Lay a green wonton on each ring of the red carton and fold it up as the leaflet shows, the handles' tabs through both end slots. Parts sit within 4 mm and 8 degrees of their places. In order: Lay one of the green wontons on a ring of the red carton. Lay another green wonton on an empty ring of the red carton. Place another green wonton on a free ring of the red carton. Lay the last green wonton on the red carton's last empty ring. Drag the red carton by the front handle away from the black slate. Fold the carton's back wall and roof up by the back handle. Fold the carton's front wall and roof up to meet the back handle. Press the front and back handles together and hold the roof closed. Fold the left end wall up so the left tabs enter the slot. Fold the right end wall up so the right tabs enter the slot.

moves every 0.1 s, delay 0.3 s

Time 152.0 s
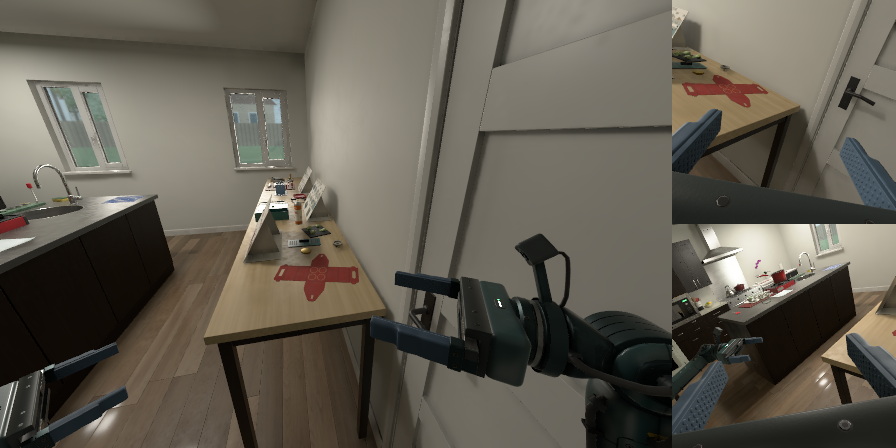C521 R515548309410507544544511589110e567614258 L408594319568508573573497432110e399599210 E514521

hold
B501501501
B503503504
B506505508
B509508512
B512511516
B514514520
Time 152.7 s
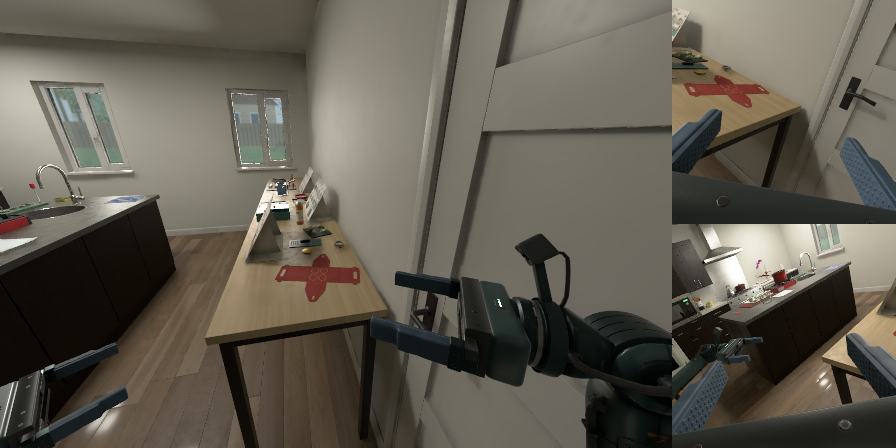C521 R515548309410507544544511589110e567614258 L408594319568508573573497432110e399599210 E514521

B517516524
B520519528
B522521531
B524523534
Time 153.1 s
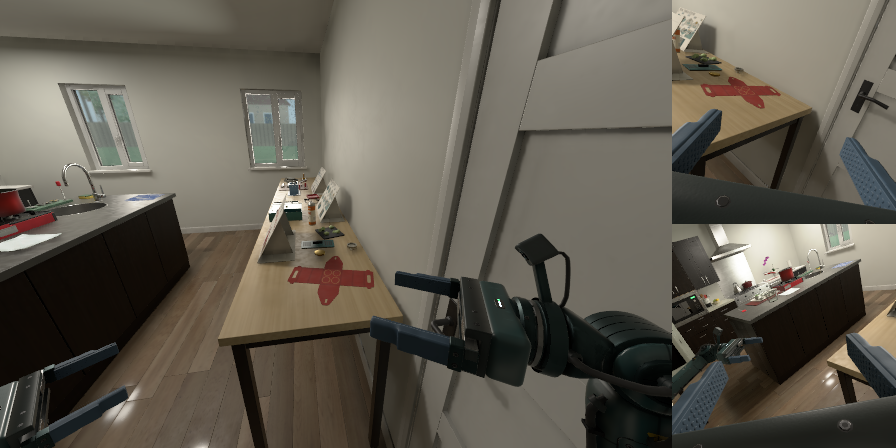C521 R515548309410507544544511589110e567614258 L408594319568508573573497432110e399599210 E514521

B527526537
B529528541
B530530544
B532532546
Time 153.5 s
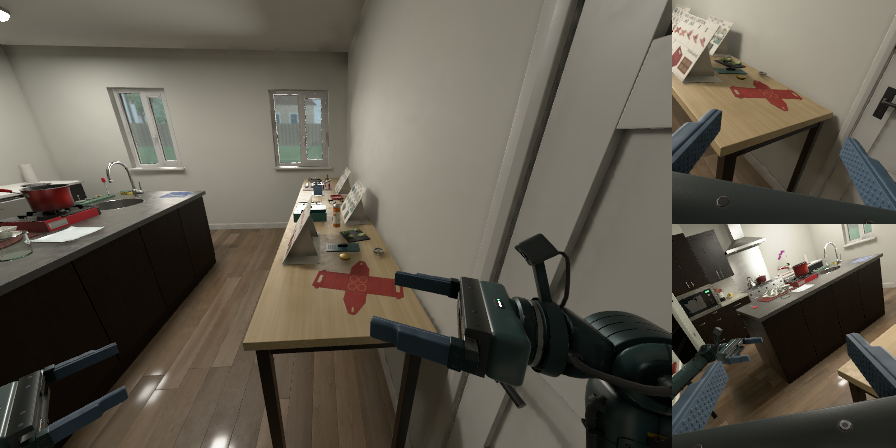C521 R515548309410507544544511589110e567614258 L408593319568508573573497432110e399599211 E514521

B534534548
B536535550
B537537552
B538538554
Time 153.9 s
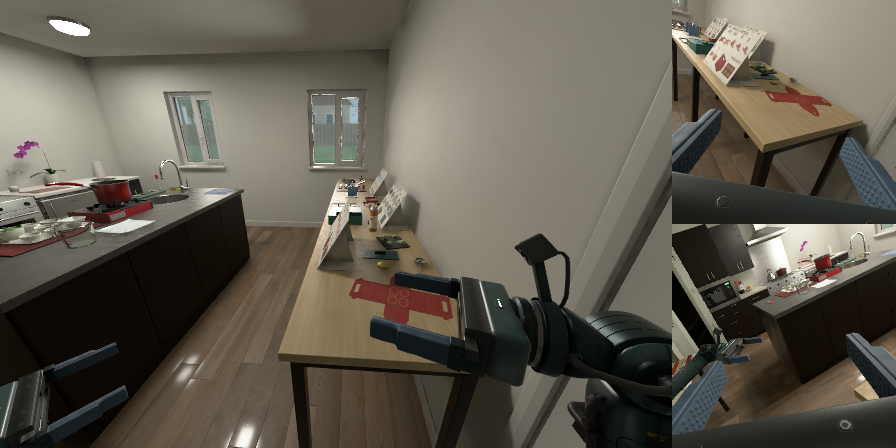C521 R515548309410507544544511589110e567614258 L408593319568508573573497432110e399599210 E514521

B539539556
B539540557
B540541559
B541541559
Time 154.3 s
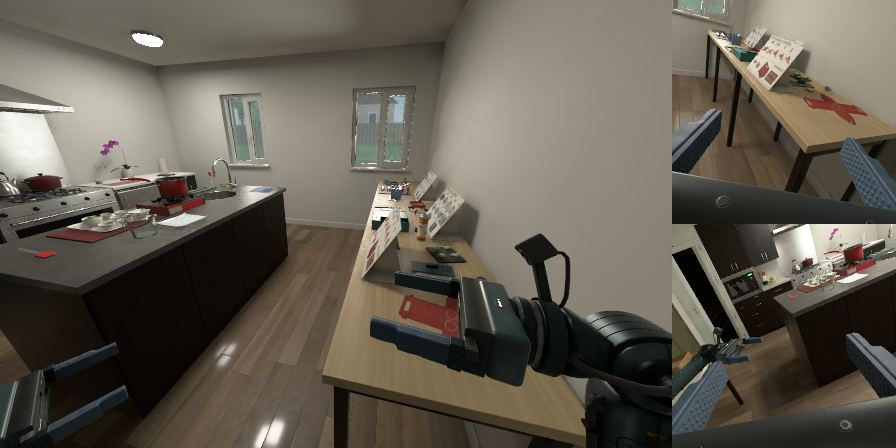C521 R515548309410507544544511589110e567614258 L408594319568508573573497432110e399599210 E514521

B541541559
B541542559
B541542559
B541541558
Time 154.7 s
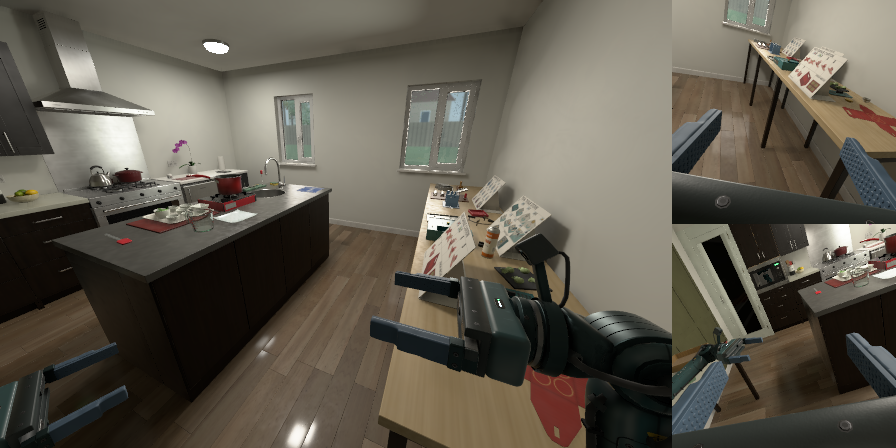C521 R515548309410507544544511589110e567614258 L408594319568508573573497432110e399599210 E514521

B540540558
B539540557
B539539556
B538538554
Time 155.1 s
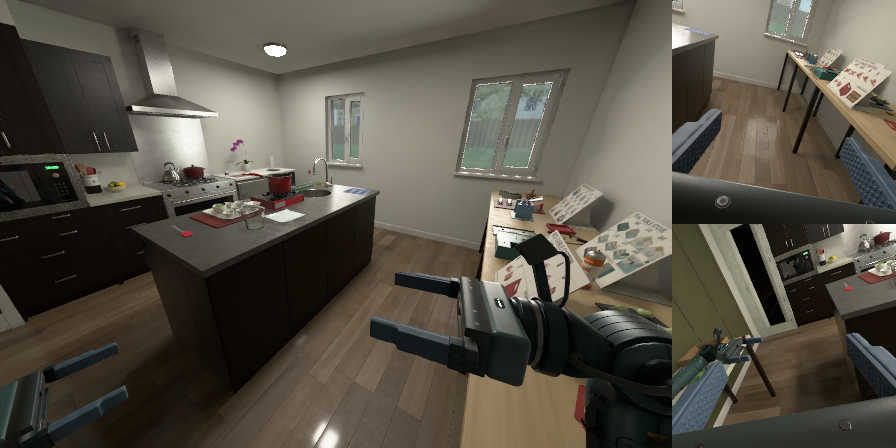C521 R515548309410507544544511589110e567614258 L408594319568508573573497432110e399599210 E514521

B537536552
B535535550
B534534549
B532532546
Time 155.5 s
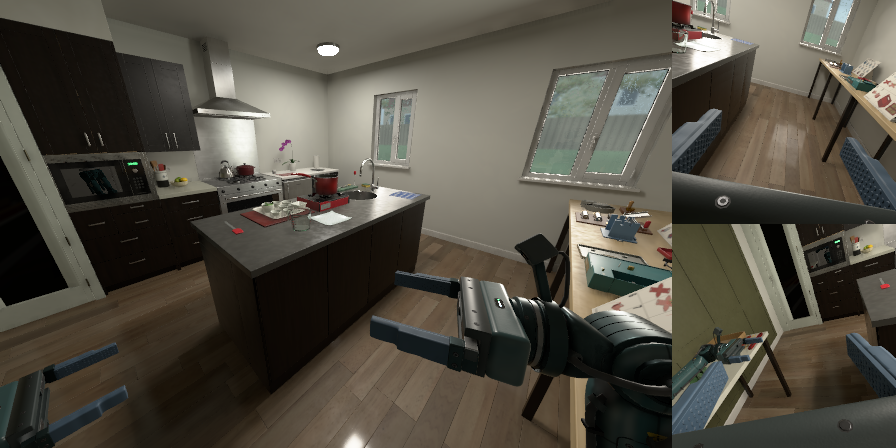C521 R515548309410507544544511589110e567614257 L408594319568508573573497432110e399599210 E514521

B531529543
B528527540
B526526538
B524524534
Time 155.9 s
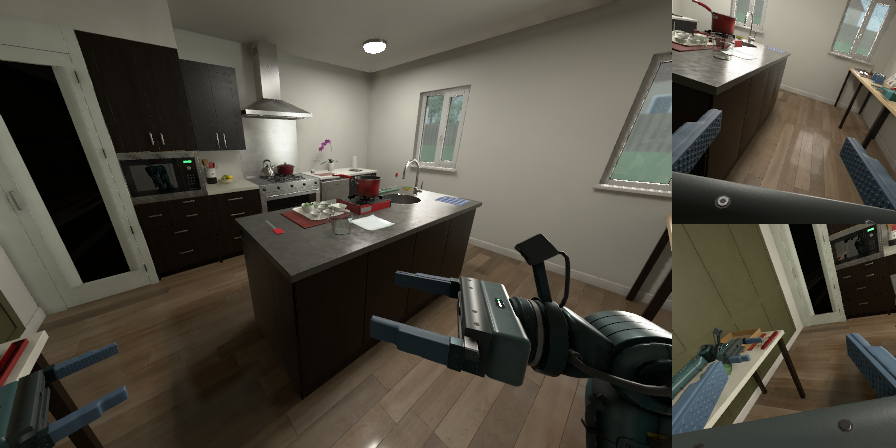C521 R515548309410507544544511589110e567614258 L408594319568508573573497432110e400599210 E514521

B522521530
B520518527
B517516524
B514513520
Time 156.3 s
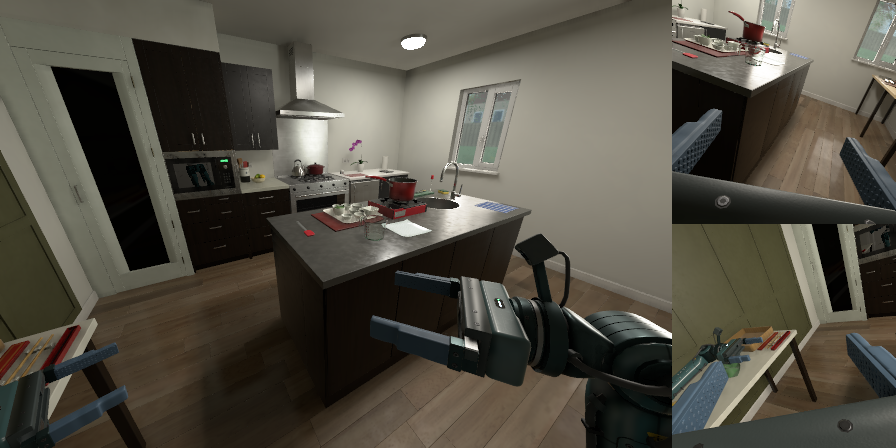C521 R515548309410507544544511589110e567614258 L408594319568508573573497432110e400599210 E514521

B511511516
B509508512
B506505508
B503502504
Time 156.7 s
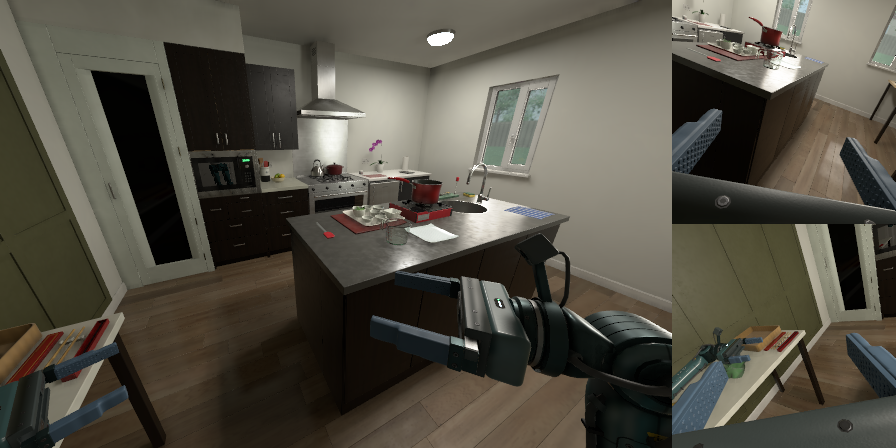C521 R515548309410507544544511589110e567614258 L408594319568508573573497432110e399599210 E514521

hold
hold
hold
hold
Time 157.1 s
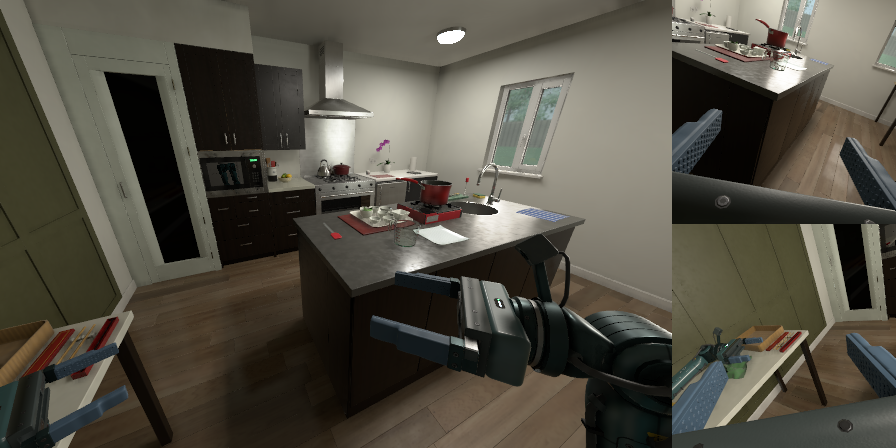C521 R515548309410507544544511589110e567614258 L408594319568508573573497432110e399599210 E514521

R512501504495503495489 L511505509497501506488
R524502508490506490477 L523511517494501511474
R530503510488507488500 L529513521492501514500
R531503509488507487475 L530514522491501515471
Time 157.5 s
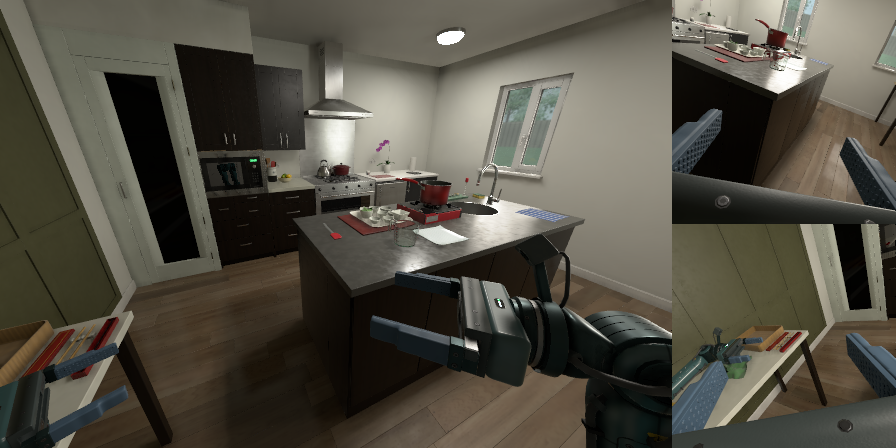C521 R517548310411511545546512588110e570613259 L410594320568511572573499431110e398599211 E514521

R530503508488507487500e540471514 L530514522491502515500
R530503508488507487483e549466506 L529514521492502515479
R532503508488508487500e552462500 L530515520492502515500e470474535
R534503506488508488490e549461495 L531516518491502515490e476481543
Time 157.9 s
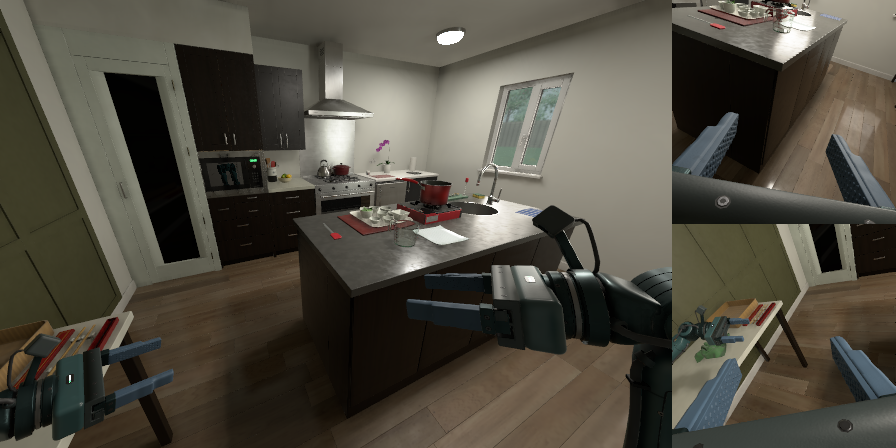C521 R530550314421536550558518579076e585602267 L423601329565535568571506429074e386590218 E514521

R535503505488508489500e545461490 L530516517491502515500e480482549
R537503505489509489494e540461486 L530516516491502515496
R539503503489510489500e535463483 L529517514491503514500
R539503501490510490500e530466481 L529516511492503513500
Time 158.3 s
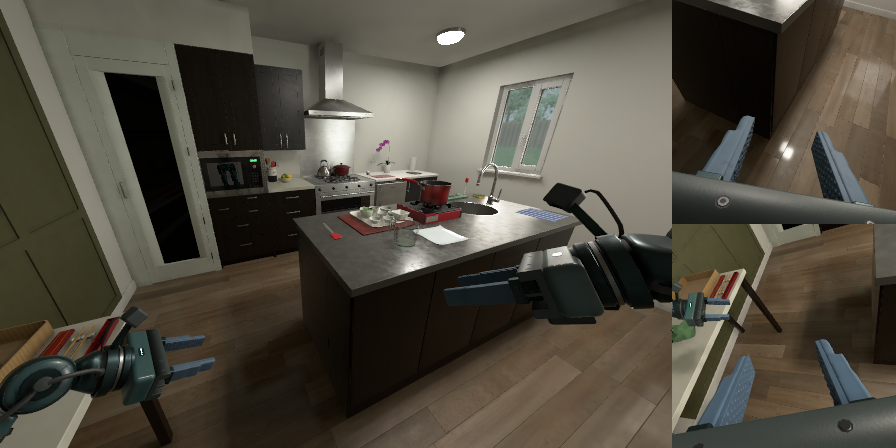C521 R545551317436559549571519568057e607585265 L437608337557557559566512426055e375580237 E514521

R532502500492508493500e523473482 L524513508494502510500e496461554
R524502499495506495500e516481485 L513510505495501507500e501474536
R519502498496506496500e512487487 L506508504496500505500e504498520
R518501499497505497500e508490490 L507508503496501505500e508520513
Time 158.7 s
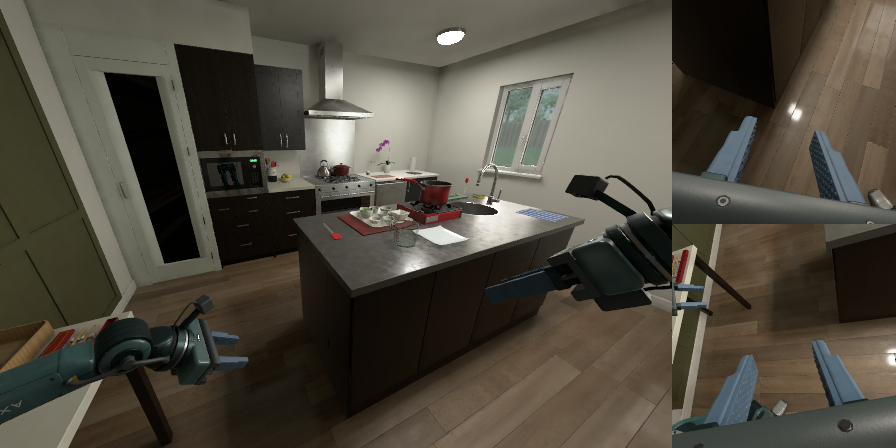C521 R561553317453574547582518554052e620570257 L449615342546574549559516421050e370563263 E514521

R518501499497505497500e507491491 L512508503496502505500e512533512
R526503498495507495500e511485484 L517511504495502507500e520544517
R540505495493511493500e513482479 L523517506492503511500
R548505492493515492500e515480471 L527518507491504512500
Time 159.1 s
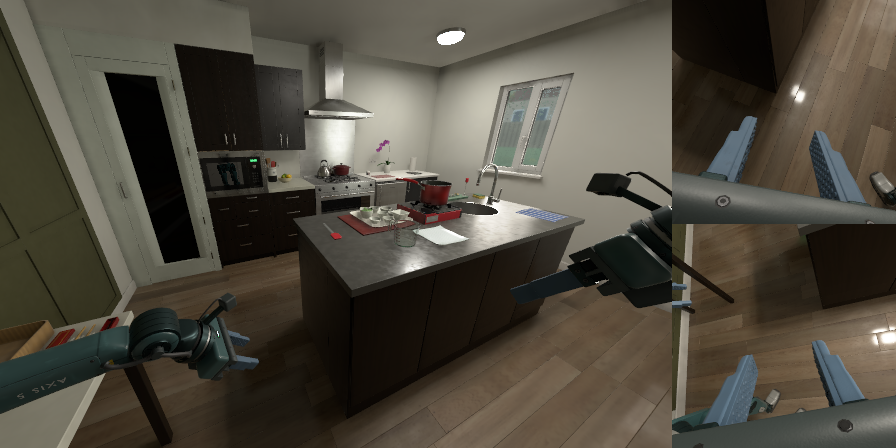C521 R570553317461579547587516546052e624565252 L453618344540580544557516419050e374569270 E514521

R551506490493516492500e513483471 L527516507492503512500
R549506487494516492500e510487473 L519512505494502509500
R547506485495516492500e509486470 L509505502497501504500
R545506483496516492500e507488470
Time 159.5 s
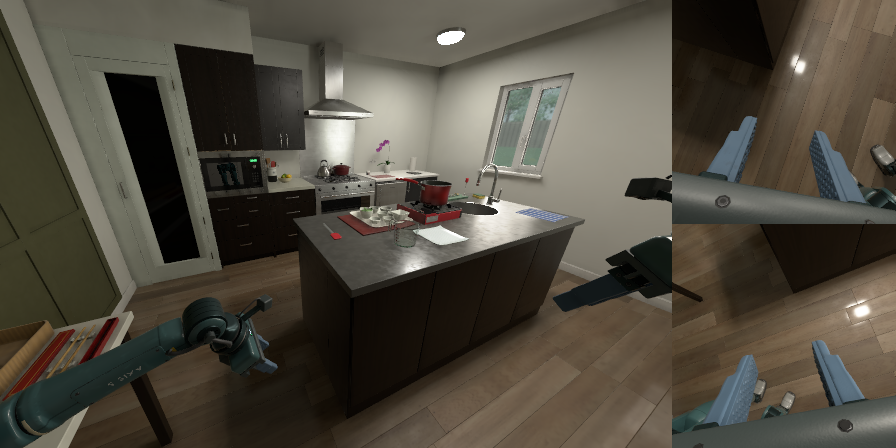C521 R589556314479587544596509526052e630557241 L464626346528590532550515415050e389588283 E514521

R544507481496517492500e505492472
R541508481496516492500
R537507483497514493500
R527505488498511495500
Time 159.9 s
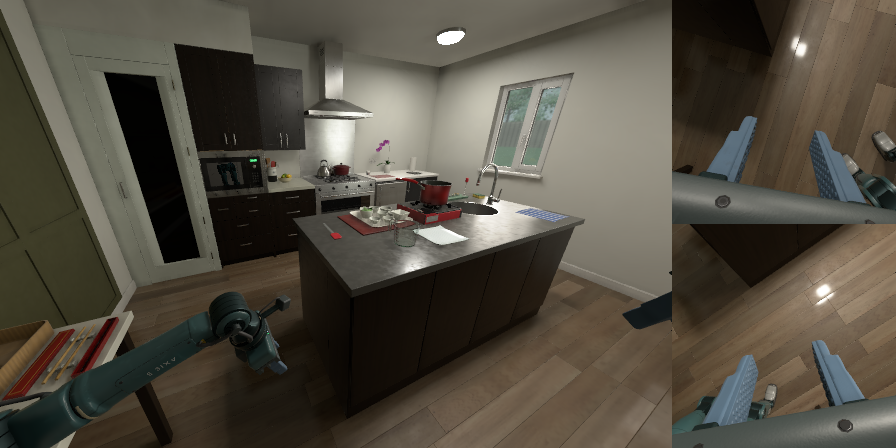C521 R610559306501592540600499501052e633552228 L466627347525592530548515414050e393590287 E514521

R512502495499505497500
R503500499
hold
hold
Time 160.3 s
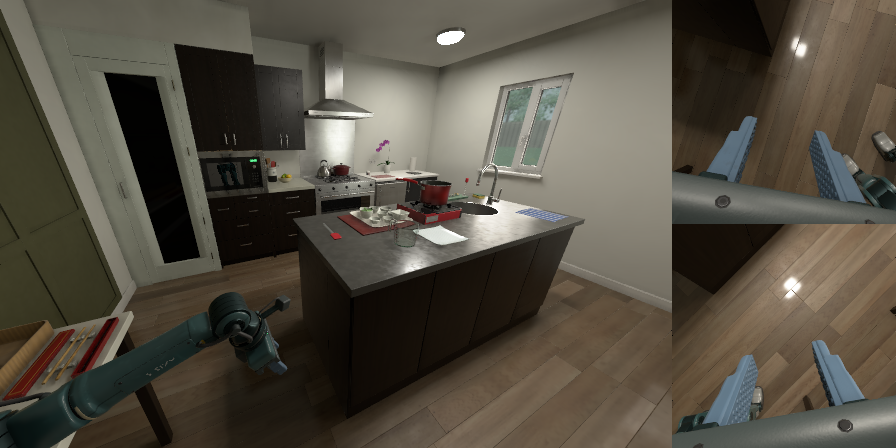C521 R621561301514592536599491486052e634551221 L466627347525592530548515414050e393590287 E514521

E494501
E476504
E448508
E416514
E387518
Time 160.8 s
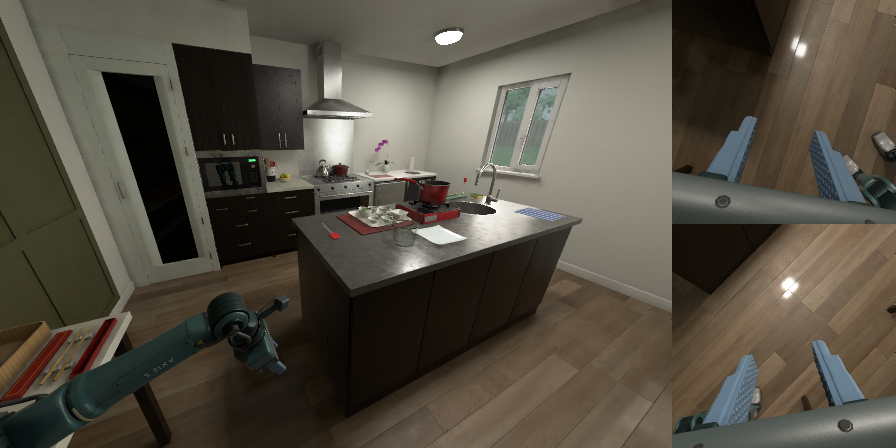C522 R619561305513592536599491489052e634551225 L462627346524592530551515415050e391590283 E512521

E364522
E349525
E341526
E343525
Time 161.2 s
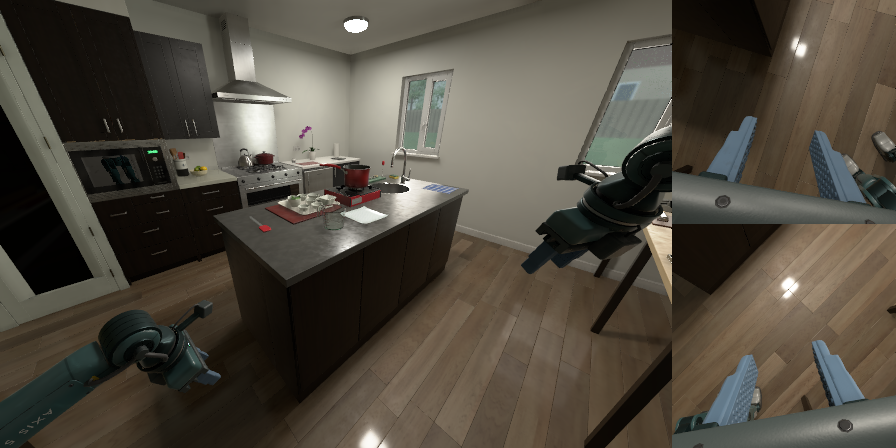C526 R575559348496592539594491532052e622549282 L416625319509592538582515445050e378588233 E487525

E354524
E372521
E398517
E430511
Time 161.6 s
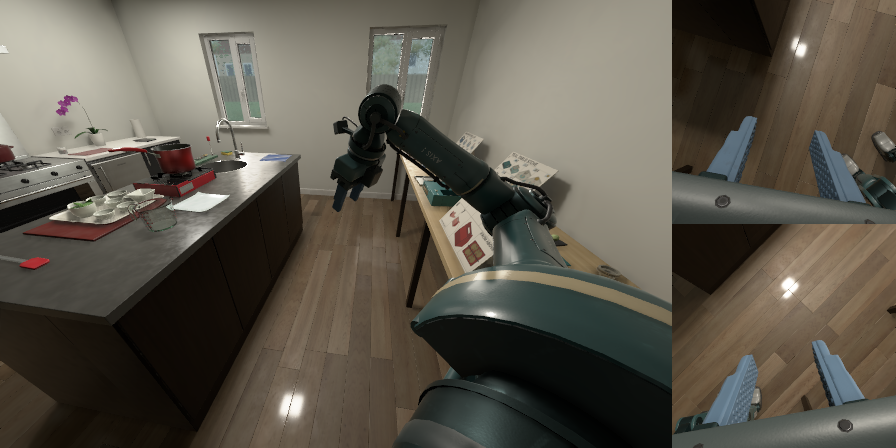C532 R482557370473592527553491584052e560547348 L377623246483592535598515509050e402586155 E448532

hold
hold
hold
hold
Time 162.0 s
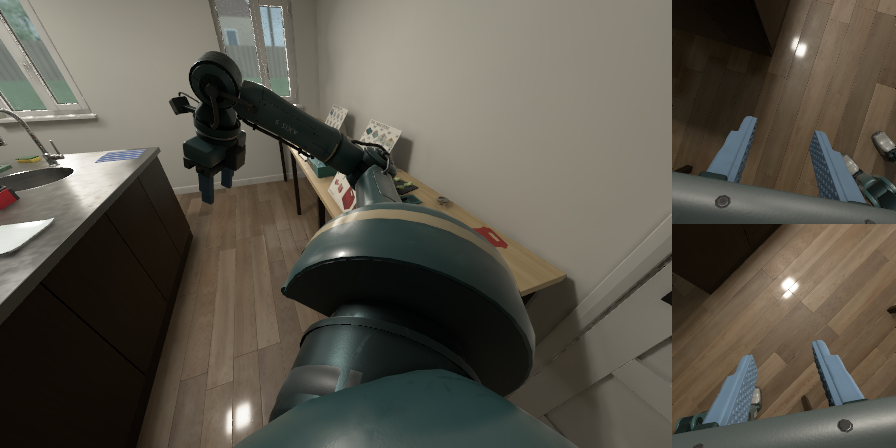C535 R432555354465592516519491598052e513546363 L378622202472592526589515544050e435584126 E427535

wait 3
B501499499
B503498497
B508495494
B513491491
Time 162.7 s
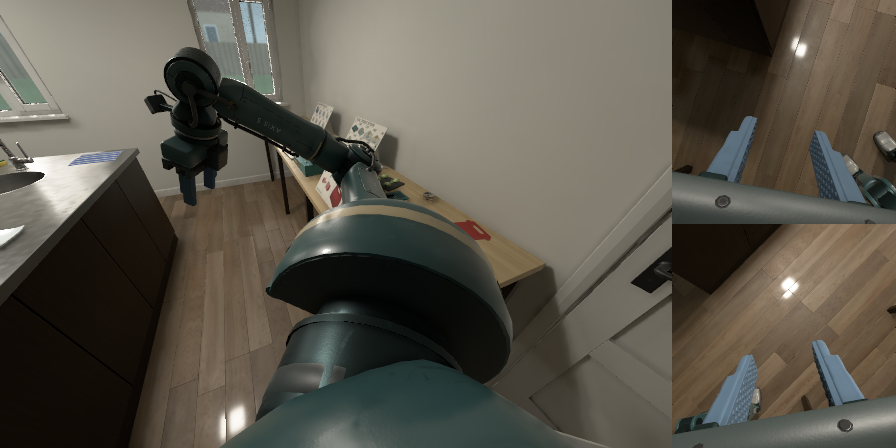C536 R430555353464592515517491598052e511545363 L379622200471592526588515545050e437584125 E426535

B519488487
B523485483
B527483480
B532480477
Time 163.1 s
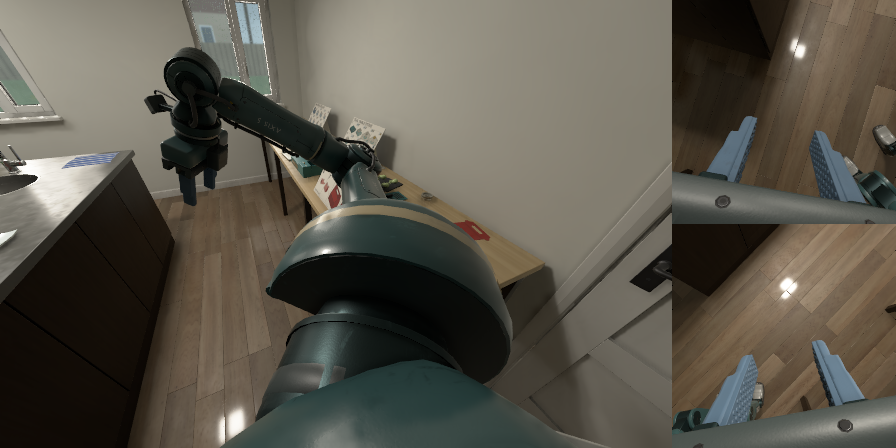C535 R430555353464592515518490598052e510545364 L379622200471592526588515545050e435584126 E426535

B536477474
B539474471
B542471468
B546469466
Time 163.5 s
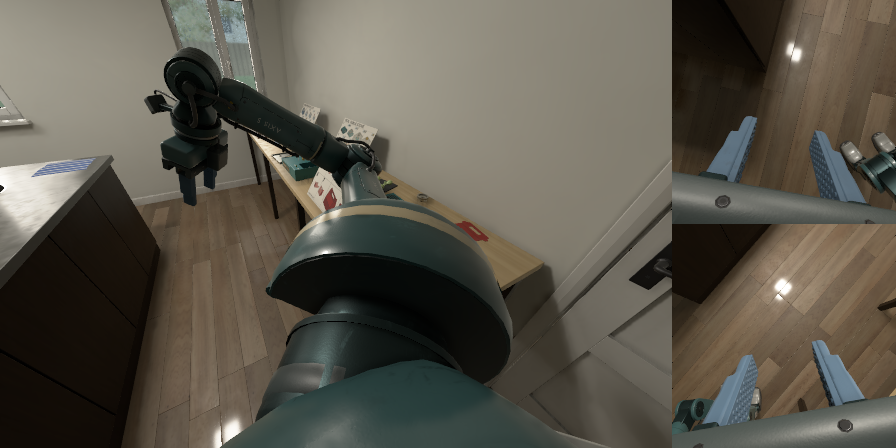C535 R430555353464592515518490598052e510545365 L379622200471592526588515545050e434584128 E426535

B549467464
B552465462
B554464460
B555463459
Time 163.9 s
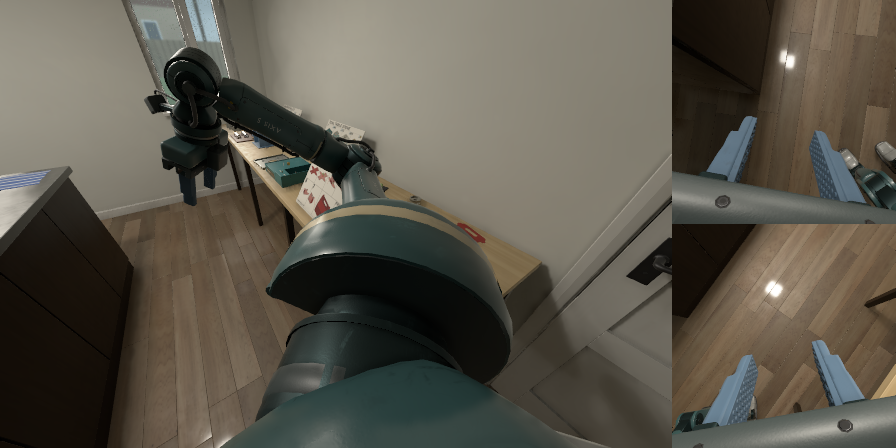C536 R430555353464592515518491598052e510545366 L379622200471592526588515545050e433584128 E426535

B557461458
B558460457
B559459455
B560459455
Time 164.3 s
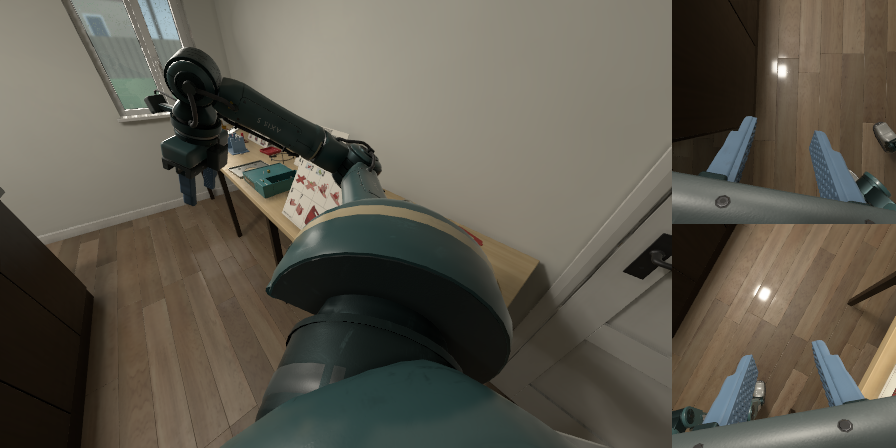C536 R430555353464592515518491598052e510545366 L379622200471592526588515545050e433584129 E426535

B560459456
B560460456
B559460456
B558460457
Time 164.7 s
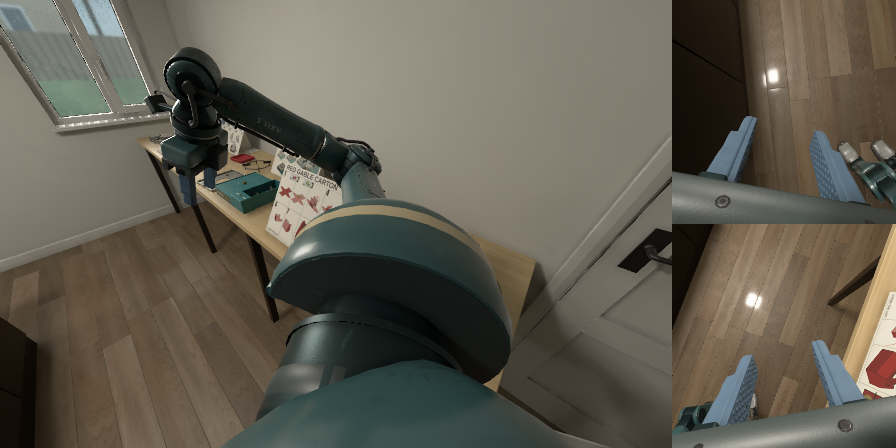C536 R430555353464592515518491598052e510545366 L379622199471592526588515545050e433584129 E426535

B556461458
B555463459
B553465460
B550466463
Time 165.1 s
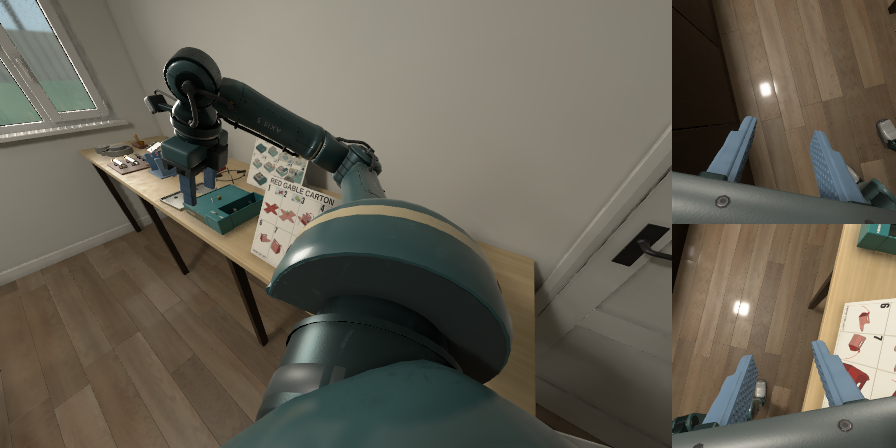C536 R430555353464592515517491598052e511545366 L379622199471592526588515545050e433584129 E426535

B547468465
B544470467
B541473469
B538475472
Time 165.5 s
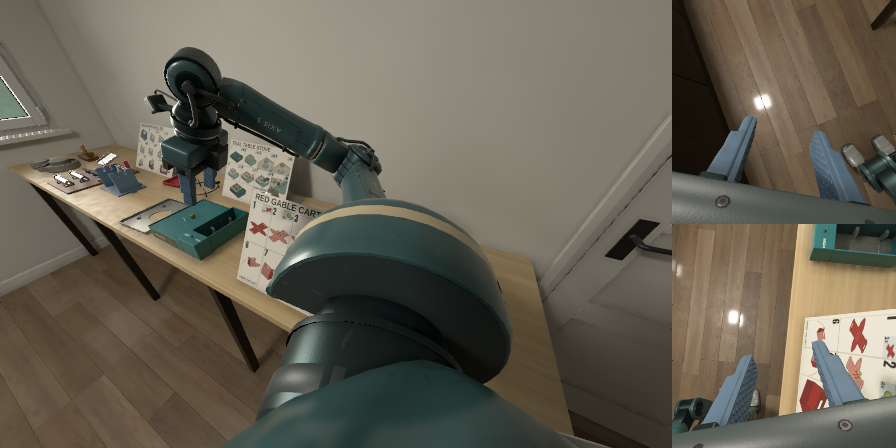C536 R430555353464592515517491598052e511545365 L379622200471592526588515545050e434584128 E426535

B534478476
B530481479
B525484482
B520487485
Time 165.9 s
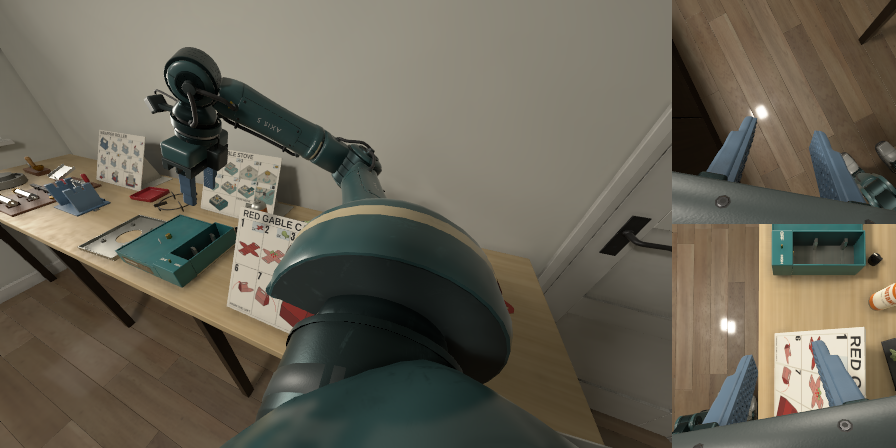C536 R430555353464592515517491598052e511545364 L379622199471592526588515545050e435584127 E426535

B516490488
B511493491
B506496495
hold
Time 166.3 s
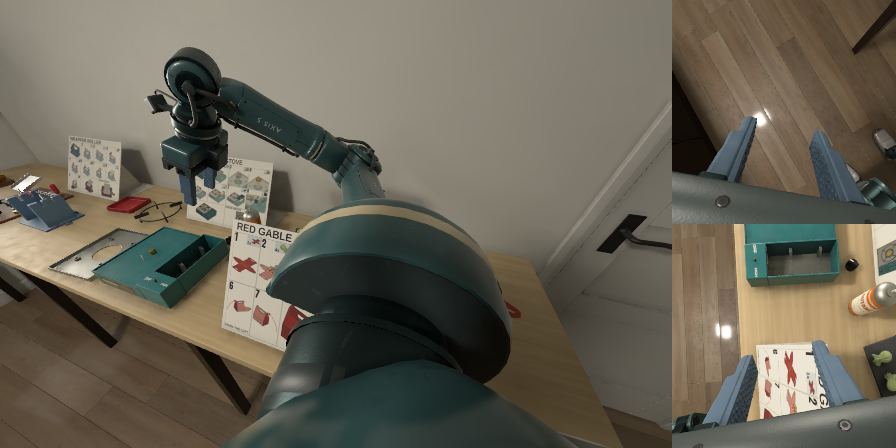C536 R430555353464592515517491598052e511545363 L379622199471592526588515545050e436584125 E426535

hold
hold
hold
hold
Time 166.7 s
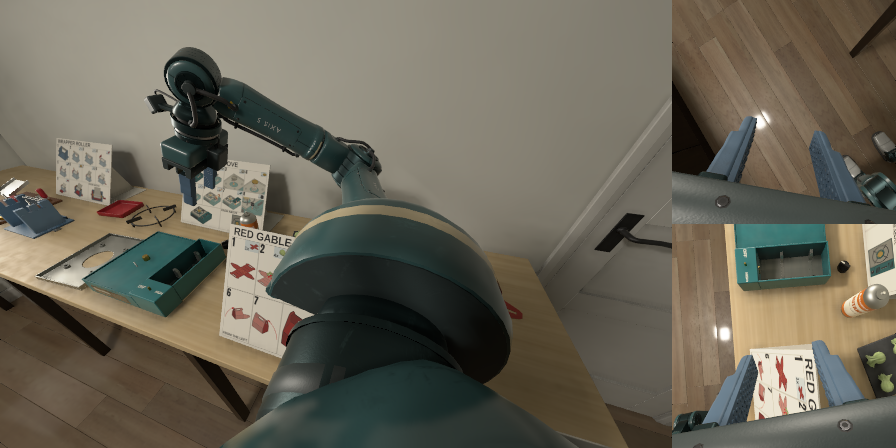C536 R430555353464592515517491598052e511545363 L379622199471592526588515545050e437584125 E426535

R504508514501501500495
R510517528502502499500
R517523537502503499500
R521524539503503499500
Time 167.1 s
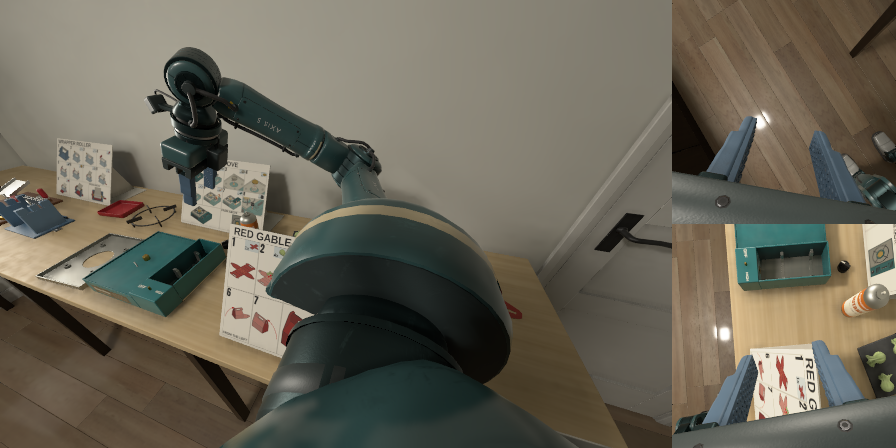C536 R431557355464592516518490598047e513545363 L379622200471592526588515545050e437584125 E426535

R523522540503503499500
R524520541503503499500
R525515543503503499500
R525510545502503499500
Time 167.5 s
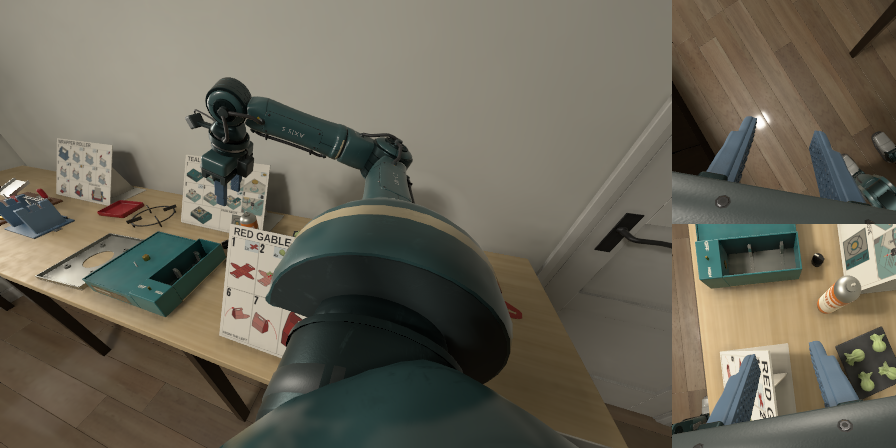C536 R439567372467592521522486597047e529540361 L379622199471592526588515545050e437584125 E426535

R525505545501504500500
R524504545501503500500
R523507545500503501500
R522513544499502502500
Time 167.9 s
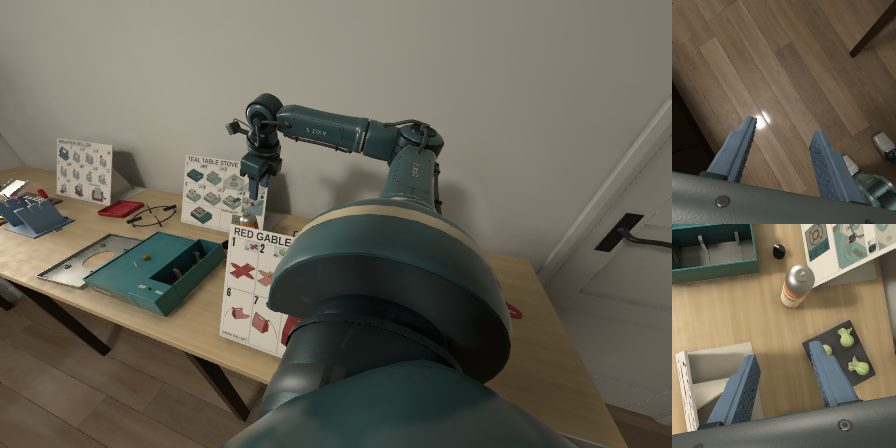C536 R450572391469592525527484595047e539533357 L379622199471592526588515545050e437584125 E426535

R521520541498502503500
R520525537497502504500
R517532533496501504500
R514538529496501504500
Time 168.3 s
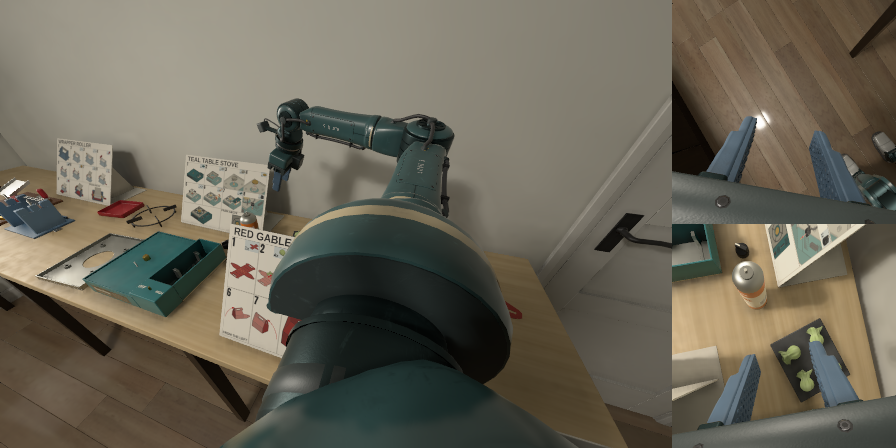C536 R460578411467591524530486594047e541532356 L379622199471592526588515545050e437584125 E426535

R511543523497501504500
R509545518498500503500
R507547513498500502500
R505549510499500502500
